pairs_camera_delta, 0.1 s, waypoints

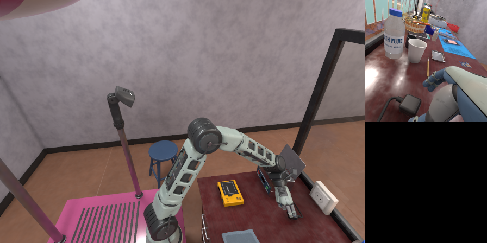R 505 404 863, 43 79 43, -19 54 -82, 57, tips 13 5 105, 20 75 106, 5 75 105, -8 34 56, -18 33 50. Camera 911, -5 -84 -54

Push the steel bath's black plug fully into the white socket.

position x=+0 y=+0 z=+0 rotation rx=+0.0 ry=+0.0 rz=-0.1 grip=+3 thumb thumb_x=+0 thumb_y=-2 thumb_z=+0 index index_x=+0 index_y=+0 index_z=+0 middle middle_x=+0 middle_y=+1 middle_z=+0 ring ring_x=+0 ring_y=+0 ring_z=+0 little little_x=+0 little_y=+0 little_z=+1
